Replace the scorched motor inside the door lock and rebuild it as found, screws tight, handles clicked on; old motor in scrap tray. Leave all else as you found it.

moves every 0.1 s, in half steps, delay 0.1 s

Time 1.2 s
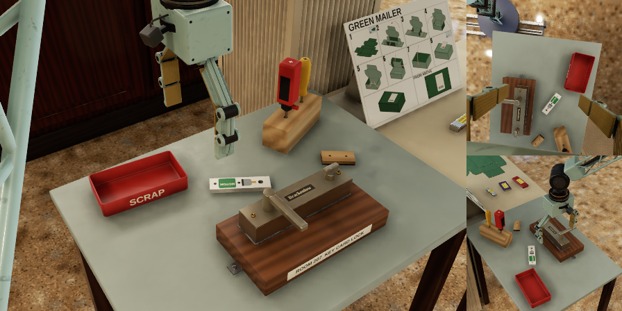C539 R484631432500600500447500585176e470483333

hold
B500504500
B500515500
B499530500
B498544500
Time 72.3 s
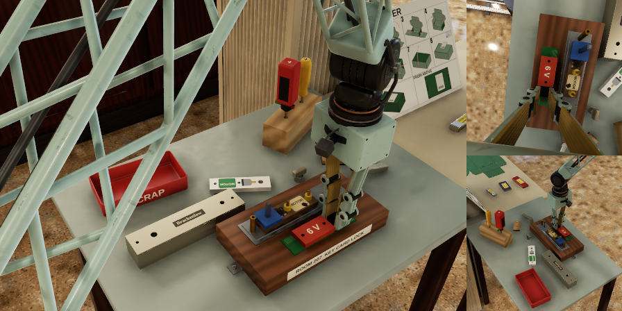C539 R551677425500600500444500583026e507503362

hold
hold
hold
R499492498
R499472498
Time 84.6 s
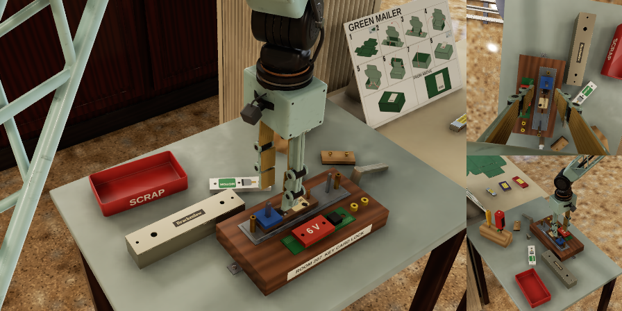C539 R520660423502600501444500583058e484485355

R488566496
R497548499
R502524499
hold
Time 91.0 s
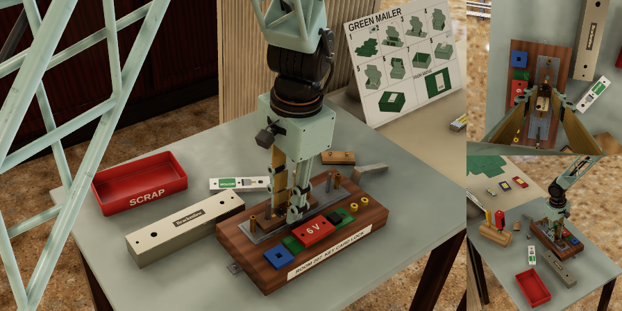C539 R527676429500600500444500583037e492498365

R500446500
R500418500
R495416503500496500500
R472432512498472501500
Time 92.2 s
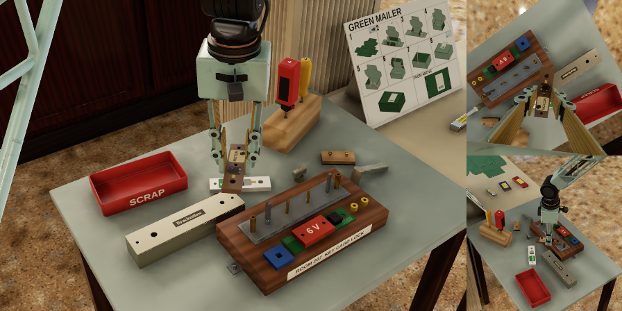C539 R499656441501600500400501507037e472487362

R425500532499432503500
R423500533501432502500
R423500533501430502500
R425498532501430502500
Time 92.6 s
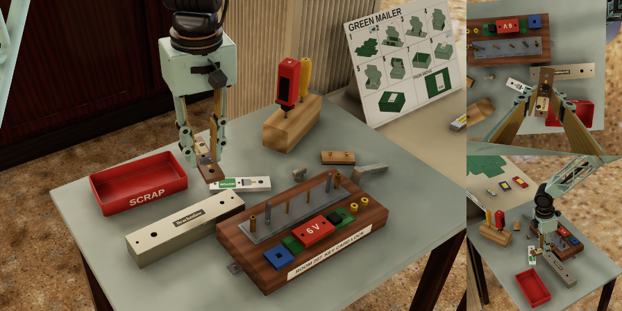C539 R483656448501600500410501457037e463487366

R425500532501432502500
R424500530501432502500
R424502530499432503500
R425502532499432503500
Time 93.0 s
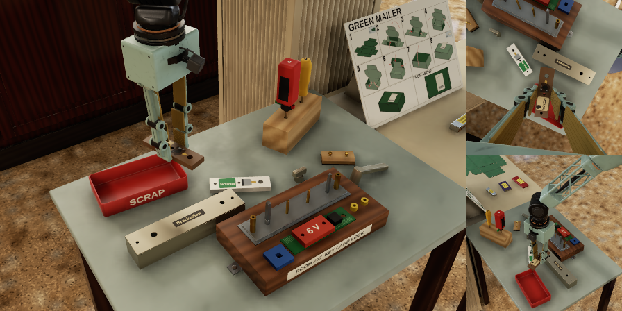C539 R467656454501600500443500418037e453489370

R426504533502432503500
R431518530502430503500
R440538526501432502500
R459562518501432502500
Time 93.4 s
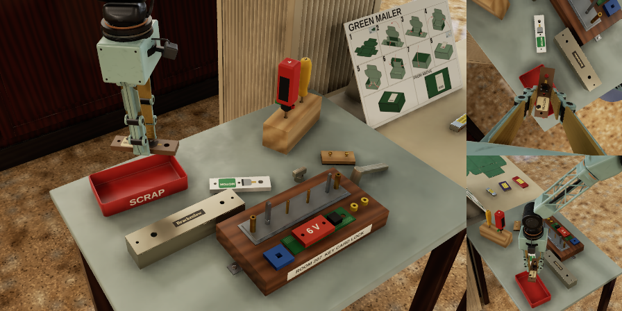C539 R452658461500600500491500400037e445492374

R477572508501432502500
R492568503502438503500
R498558501504450502500
R502536499503470501500
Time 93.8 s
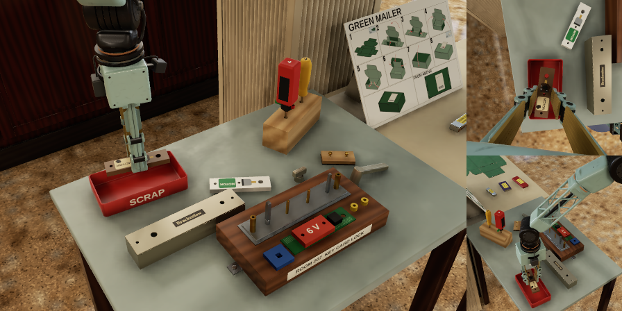C539 R447673463500600499538499407037e442501382

hold
R500500500500498500500
hold
hold
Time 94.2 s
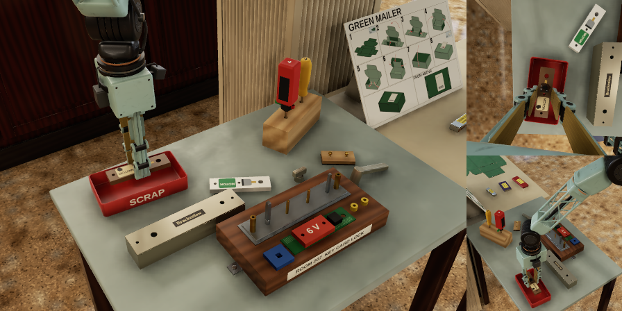C539 R447676463500600500546500411037e442503384

hold
R498512497
R496526493
R497540495
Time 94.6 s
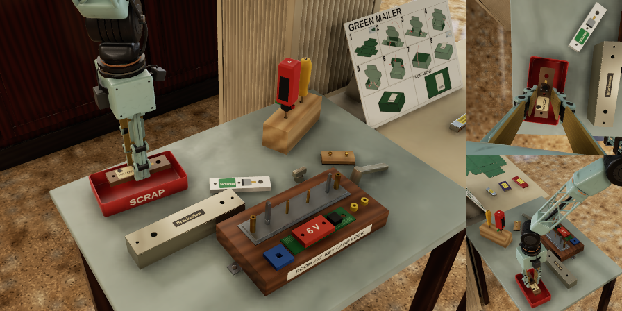C539 R447678462500600500546500411037e442503384

R499542498
R500538500
R500528500
R500516500
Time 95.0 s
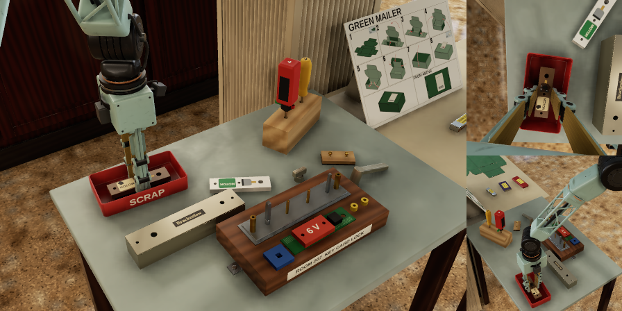C539 R446686462500600500546500411037e442508388

hold
hold
R500500500500498500510
R500500500500498500508
R500500500500500500500
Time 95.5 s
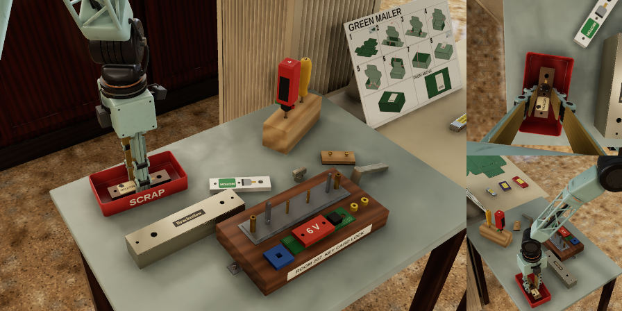C539 R446687462500600500546500411037e442510389

hold
R500496500
R500480500
R504462499
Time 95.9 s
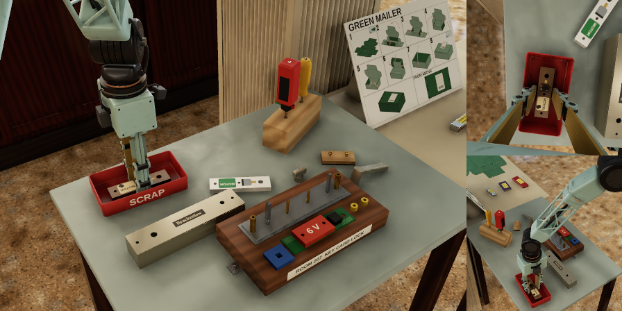C539 R446687462500600500546500411046e442509389

R531452499500508500500
R560456500500516500500
R587472504500520500500
R600488505498520501500
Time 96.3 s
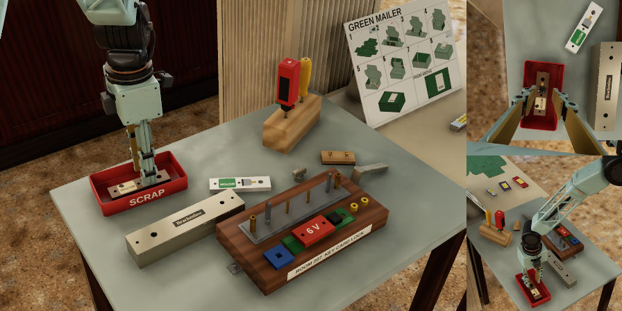C539 R453678462500600501541501409046e445504385

R606502503498520501500
R607502500499520498500
R606500503501520497500
R604500504501520497500
